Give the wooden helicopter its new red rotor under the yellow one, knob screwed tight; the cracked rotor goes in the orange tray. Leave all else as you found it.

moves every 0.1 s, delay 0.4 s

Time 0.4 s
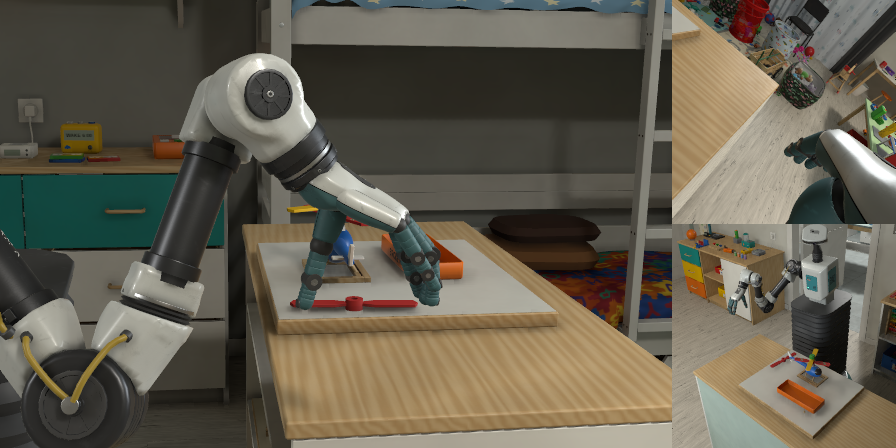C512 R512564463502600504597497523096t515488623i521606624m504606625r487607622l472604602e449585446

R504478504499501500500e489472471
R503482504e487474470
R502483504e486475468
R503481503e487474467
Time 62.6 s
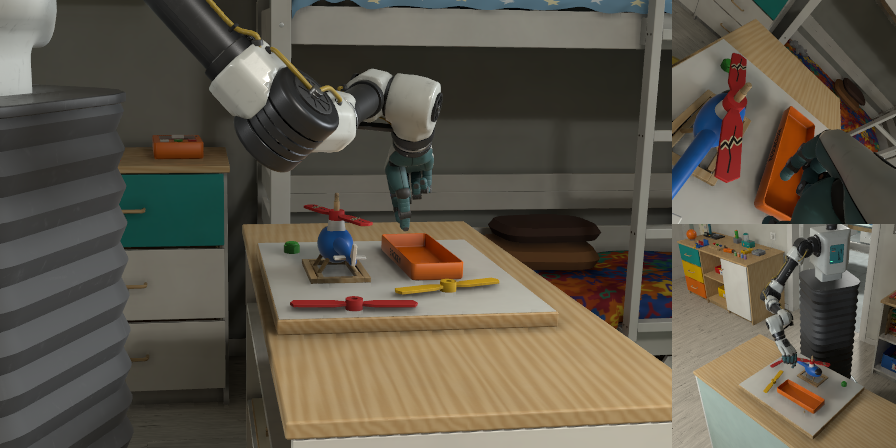C512 R529574612504600501498499600025t515519624i515574625m506543574r490540566l478539559e488528523

R471488517510529518500
R471496517511528517500
R478508513509522512500
R489519508505512506500
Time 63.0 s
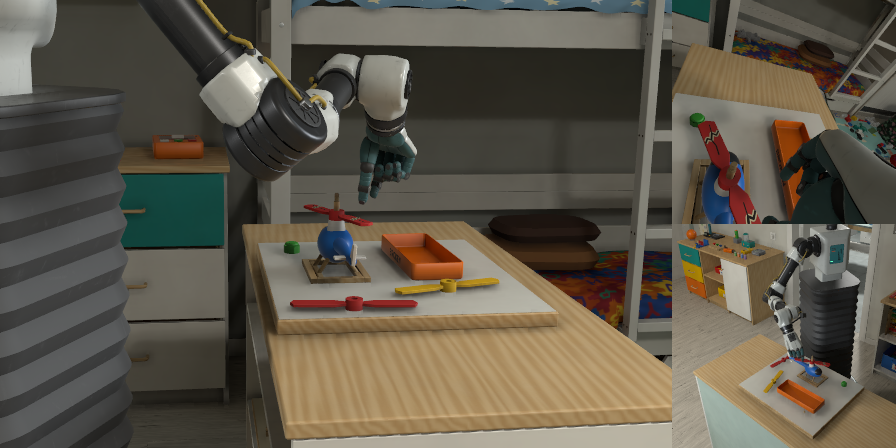C512 R516565619477597511540499591025t515519624i515574625m506543574r490540566l478539559e485531523

R497519504
R501511502500501500500
hold
hold
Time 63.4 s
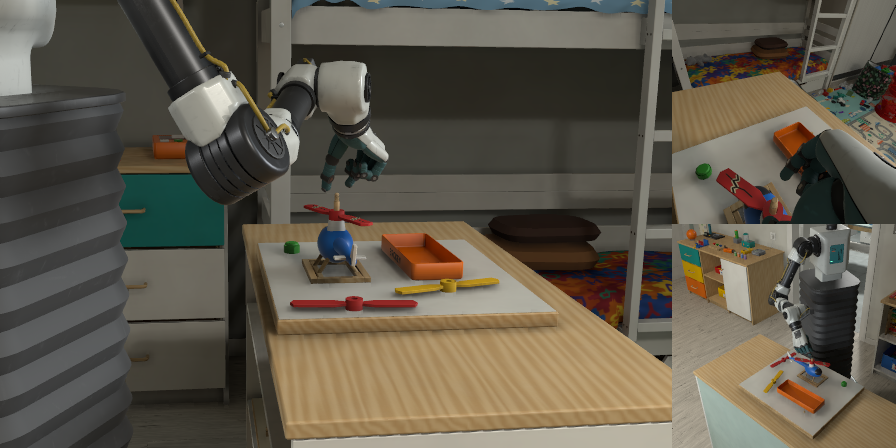C512 R505563624465588533568500573025t515519624i515574625m506543574r490540566l478539559e474538522

R500502502
hold
hold
R501502503
hold
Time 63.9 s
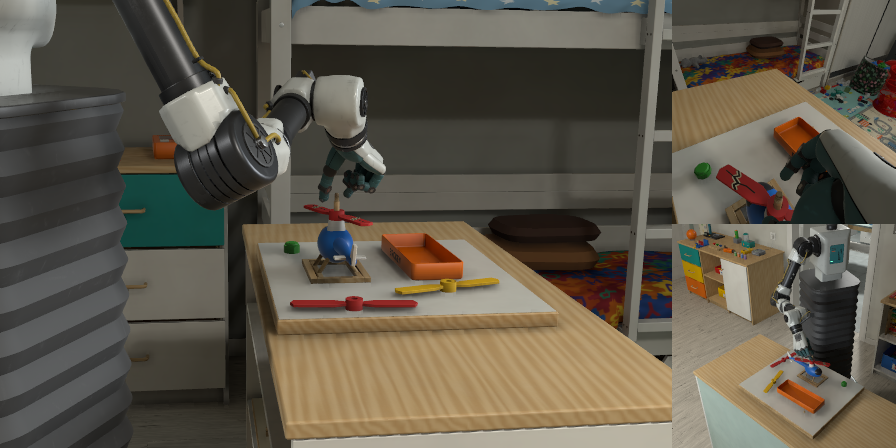C512 R504567625465587535571500571025t515519624i515574625m506543574r490540566l478539559e471540522

hold
R501503502t500499500i500501500
R501510502
R501517502
R501520502
R501517502
R501512502
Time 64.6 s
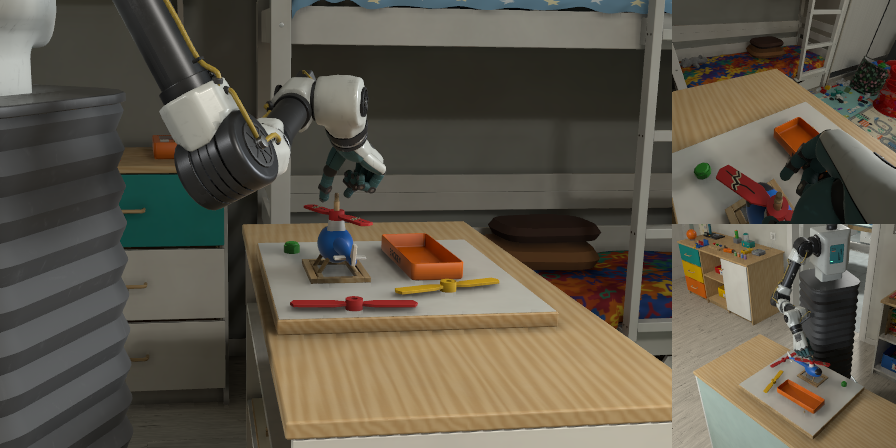C512 R504567625465587535571500571025t515519624i515574625m506543574r490540566l478539559e471540522

hold
hold
hold
Rt500512500i500489500
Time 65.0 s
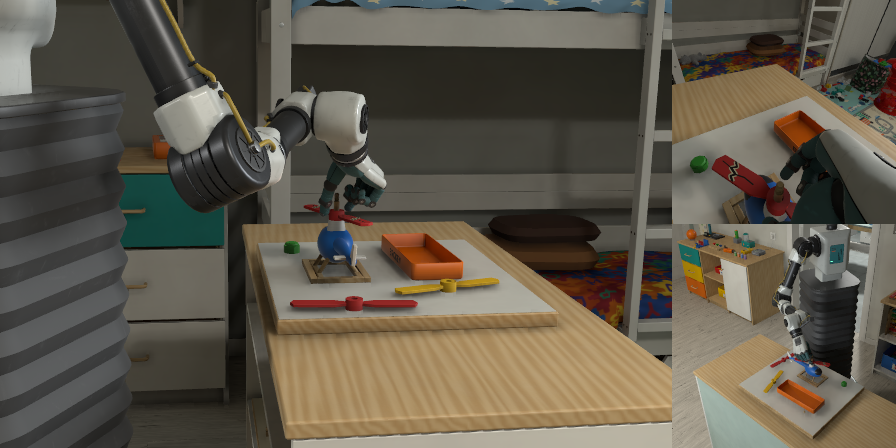C512 R505574625465587535571500571026t515518624i515575625m506543574r490540566l478539559e468541523

hold
Rt500511500i500488500
Rt501500500i500498500
Rt501505498i501494498m500500499r500500499l501500499
Rt501511496i502489496m500500497r500500497l501500497
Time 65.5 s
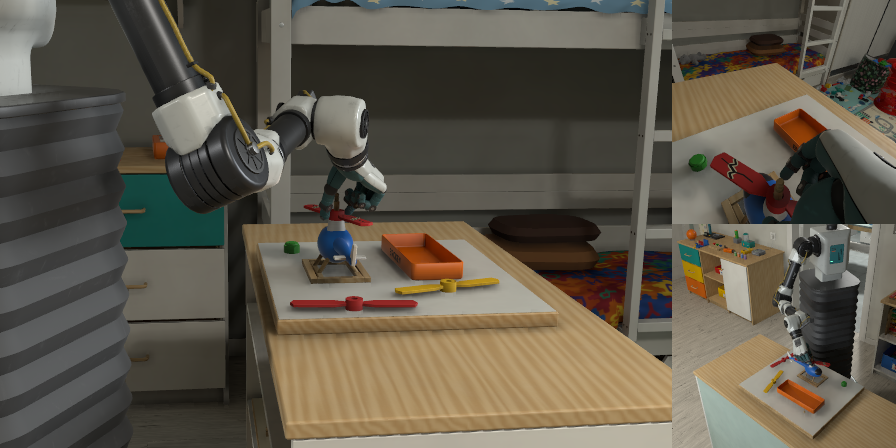C512 R505575625465587535571500571022t515521624i515573625m506543574r490540566l478539559e468541523

Rt501514496i502488496
Ri502488497m500500497r500500497l501500497
R500496502m500500497r500500497l501500498
R500486502m500500497l500500498
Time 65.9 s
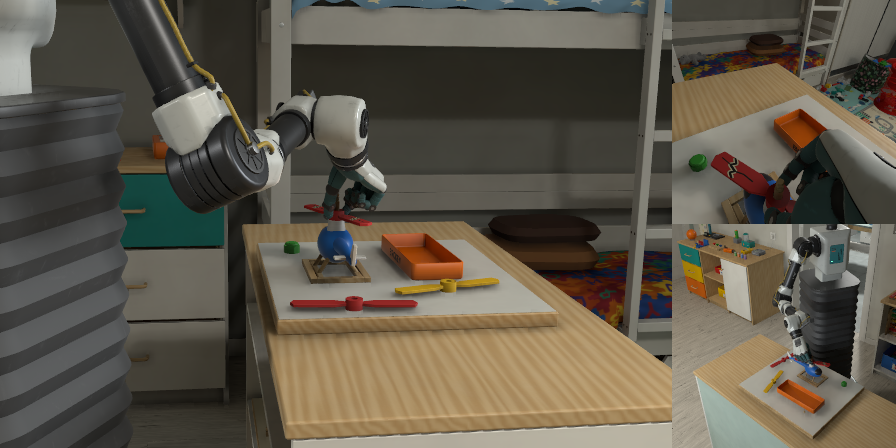C512 R505575625465587535571500571012t515528624i515565625m507544574r490540565l479539559e468541523

R500476502m500500497r500500497l500500498
R500469503
R508474507500504500500m500500497r500501497l500501498
R521489513500509500500
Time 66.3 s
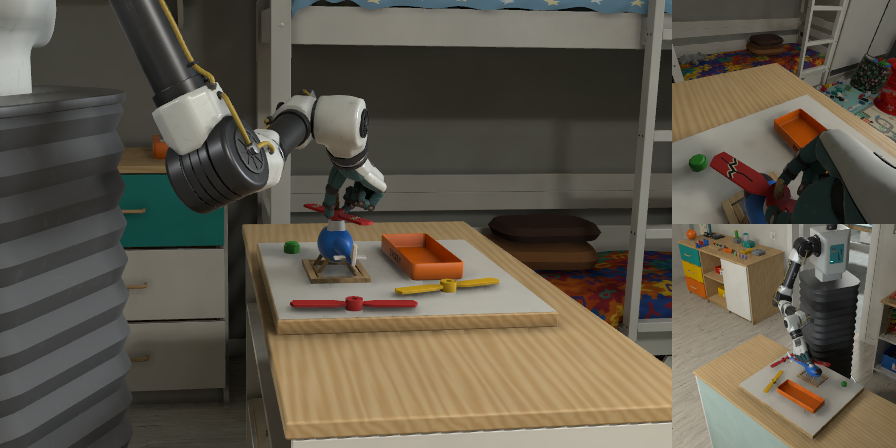C512 R505574625465587535571500571010t515529624i516564625m507544570r490540562l479539556e468541523

R534507520500515500500m500500497l500501498
R543523524500519500500
R546532525500520499500m500501498r499501499l500501499
R548535525500521499500
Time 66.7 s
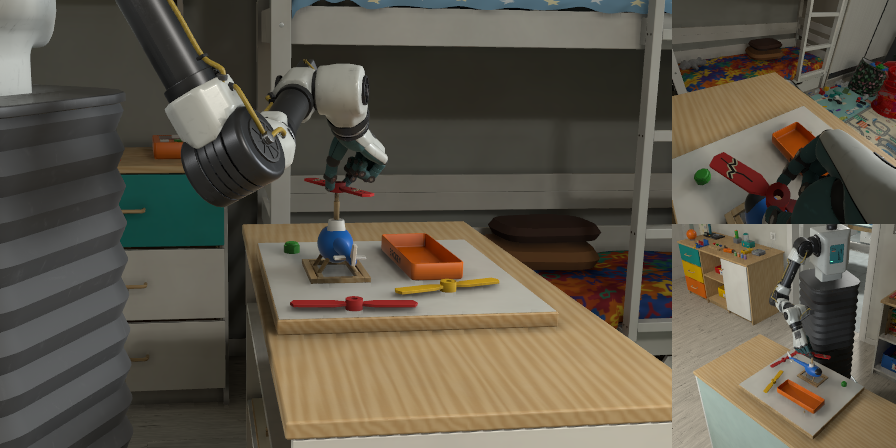C512 R506562626465587536572500569010t515529624i516564625m507544567r490540559l479540553e473539523

R546534524500520499500
R542534522499519499500r500502499
R535532518499516498500
R521530512500510498500
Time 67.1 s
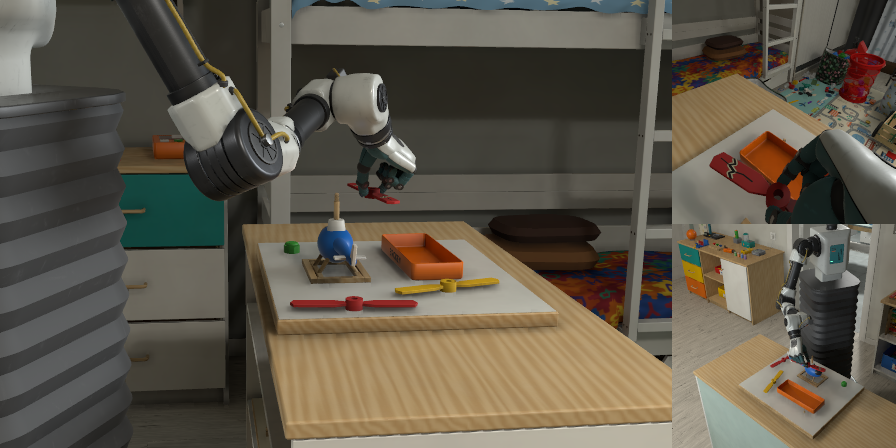C512 R522569635474586543587501550010t515529624i516564625m507544564r490541557l478541551e471540538

R509527505500505499500
R503517501
R501507501
hold
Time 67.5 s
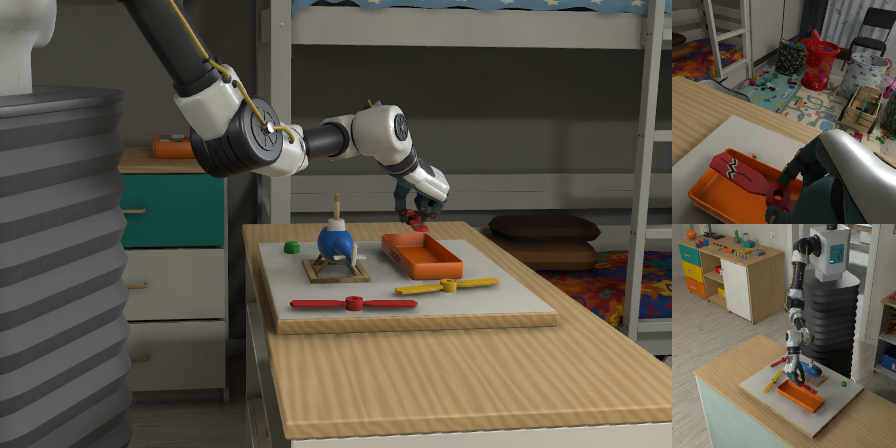C512 R540582644486587548597501526011t515529624i516564625m507545563r490543556l478541551e470536557

hold
R501507502500501499500
R501512502
R501516501
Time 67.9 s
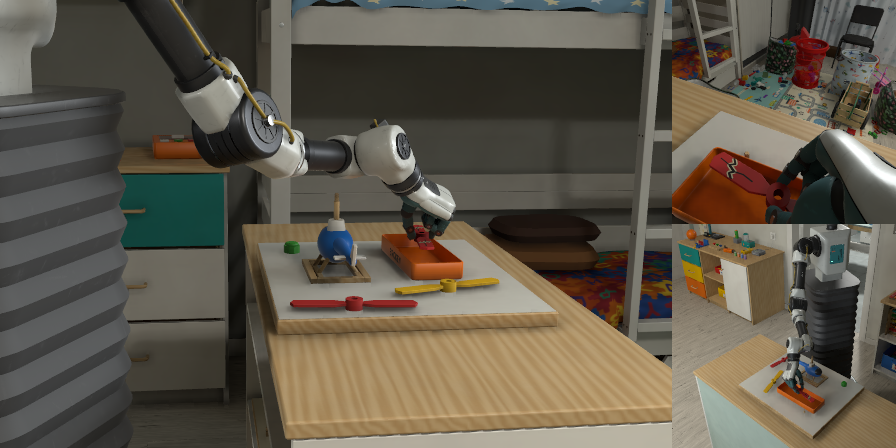C512 R542588645489587548598500522011t515529624i516564625m507545563r490543556l478541551e469535561

R501518502500501500500
R501519502
R501517502
R501511502
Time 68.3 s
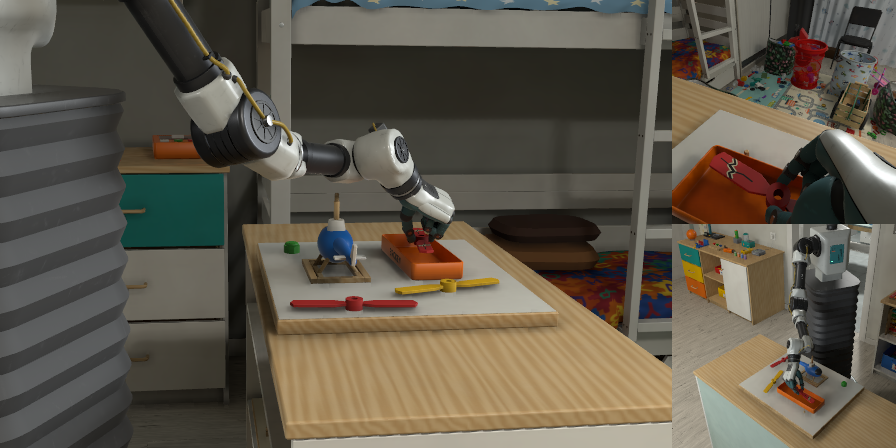C512 R542590645490587548598499522011t515529624i516564625m507545563r490543556l478541551e469535562

hold
hold
Rt501509498i501491497
Rt500503499i500497499
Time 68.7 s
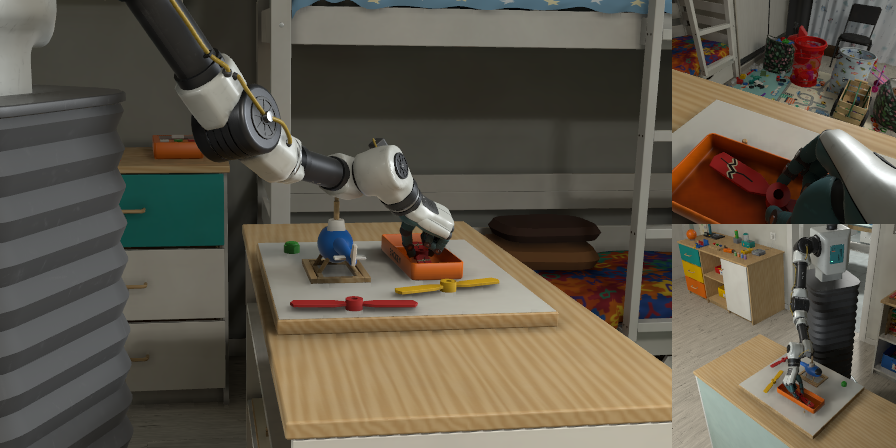C512 R542597645490587549598500521011t515529624i516564625m507545563r490543556l478541551e469533565

Rt500499500i500501500
Rt500497500i500503500
Rt500497500i500504500
Rt500497500
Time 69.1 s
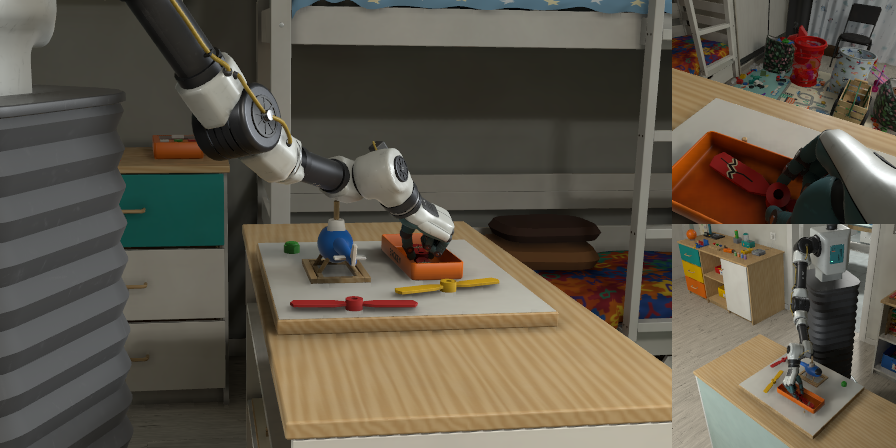C512 R542597645490587549598500521011t515529624i516564625m507545563r490543556l478541551e469533565

Ri500502500m500499504r500499502l500499502
Ri500502500m500499506r500500504l500499503
R501502502m500500506r500499504
R501493502m500500505
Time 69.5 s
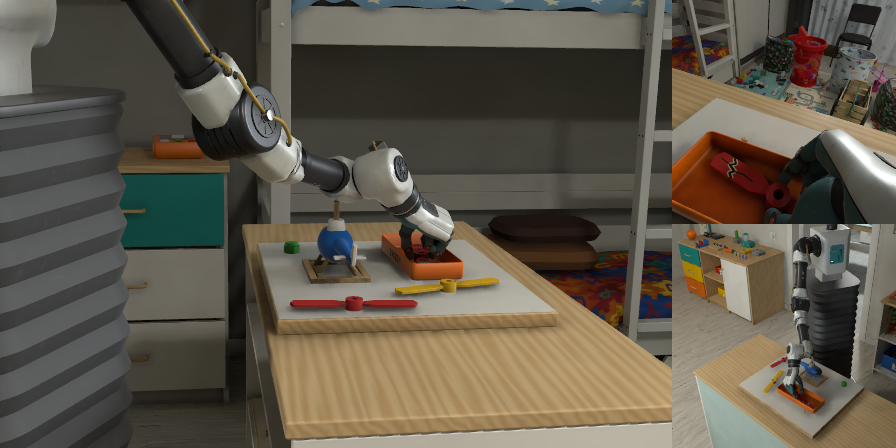C512 R542597645490587549598500521015t515526624i515567625m507545563r490543556l478541551e469533565

R501482502r500500502l500500502
R500472502m500500503r500500502
R498469499500501500500m499500503
R490472484500505500500r500500502l501500502
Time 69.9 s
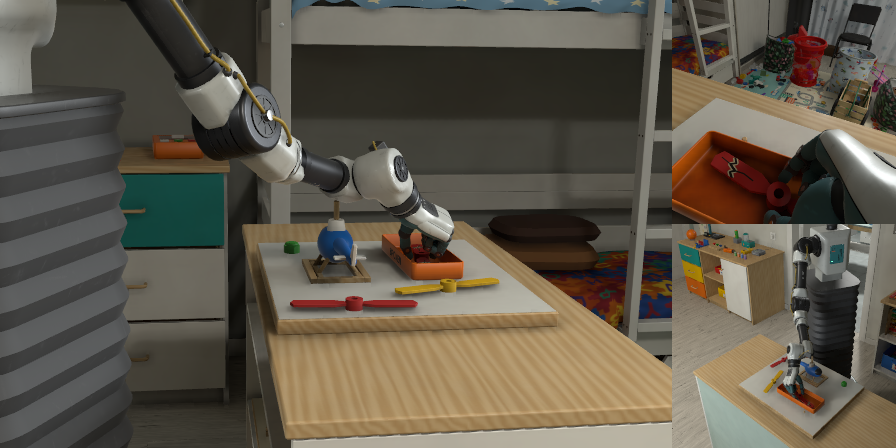C512 R542597645490587549598500521018t515524624i515570625m507544568r490543559l478540554e469533565

R480478467499510500500r500500502
R472483457499514500500m500500501r500500502
R470485453499515500500l500500502
R471486453499515500500t500499500r500499501
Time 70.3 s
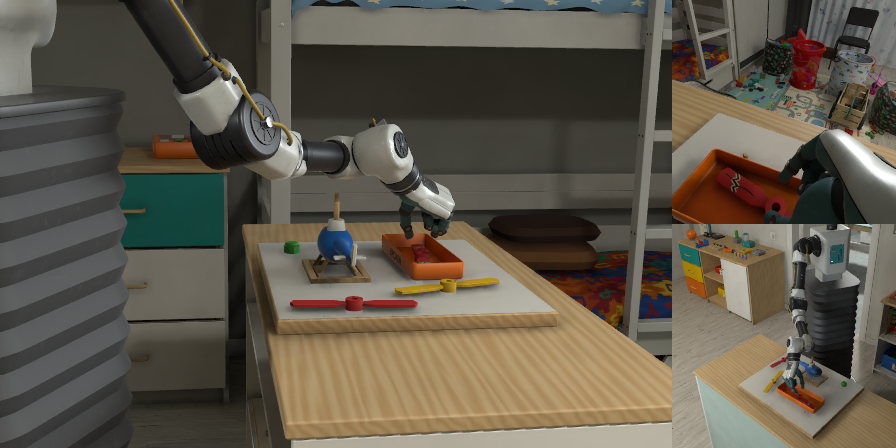C512 R542586645491587549598499520018t515524624i515571625m507544573r490542562l478540556e469536560

R472486453499515501500r500499501l500499501
R472485452500516501500
R474484452499517500500r500499501
R476483452499519500500l501499501
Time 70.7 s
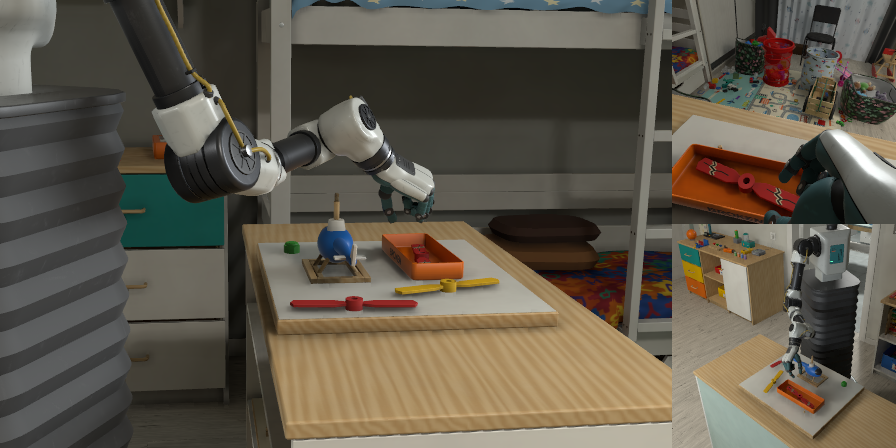C512 R532577627500587549600499502018t515524624i516571625m506543574r490542564l478540558e463544539

R477483451499521501500r500499501
R480487451499523501500
R482494452498525501500
R486516461498525501500t500500501
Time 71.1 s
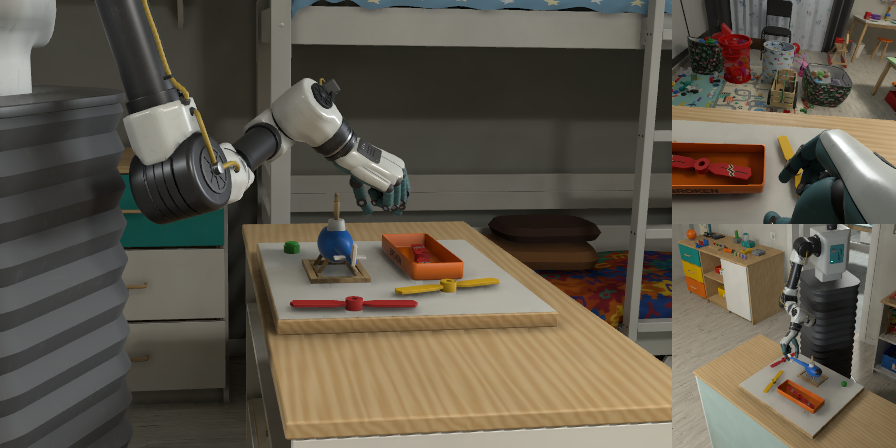C512 R521569605510588547598500479019t515523624i516571625m506543574r490541565l478539559e456546522

R490540473499523500500
R494554485499519500500
R497556493499515500500
R499546499499510500500
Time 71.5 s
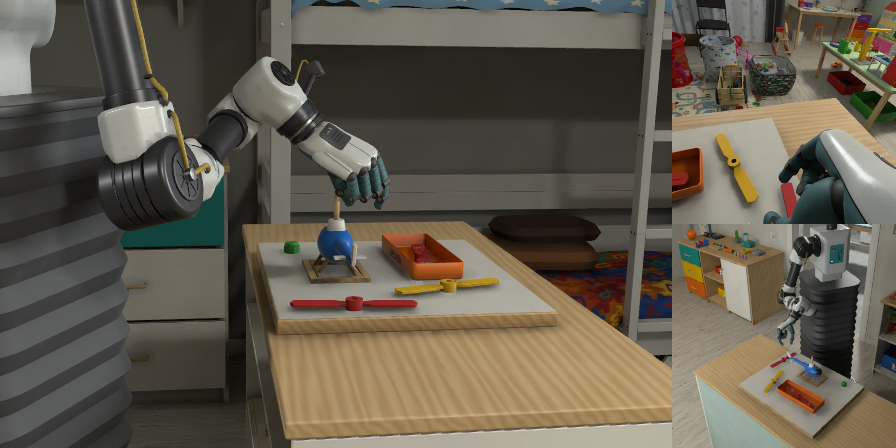C512 R513563583524588540586501448019t515523624i516571625m506543574r490540566l479539560e449546511

R499533501499506500500
R499519501
hold
hold
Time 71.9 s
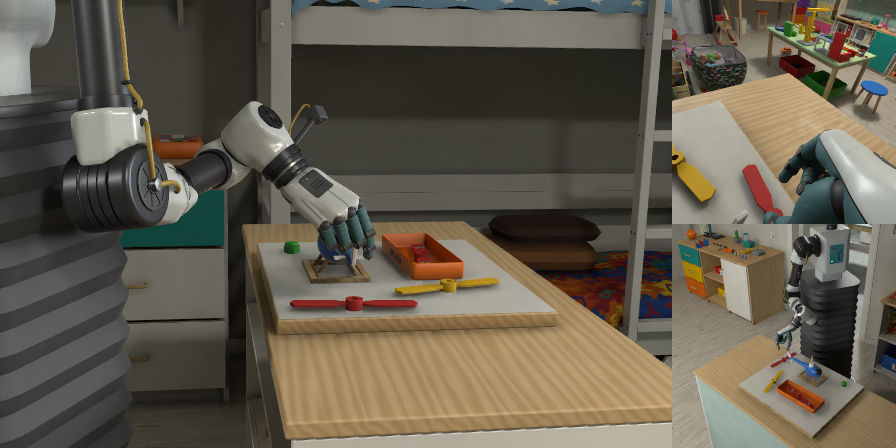C512 R511582574533589531567501426019t515523625i516571625m506543574r490540566l479539560e440547512

R499501502
R499502502t500495500i499504500
R499506502
R499510502i500504500
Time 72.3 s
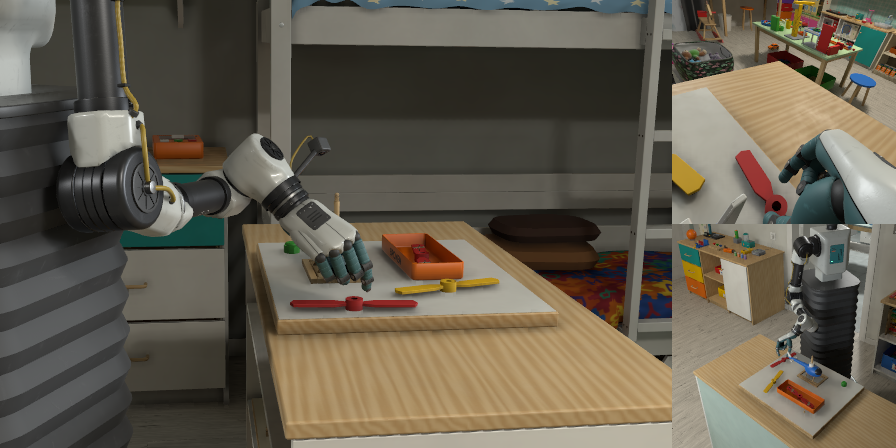C512 R511591574535589529563500423019t515523625i516571625m506543574r490540566l479539560e438548514

R499513502
R499513502
R499512501
R500511501
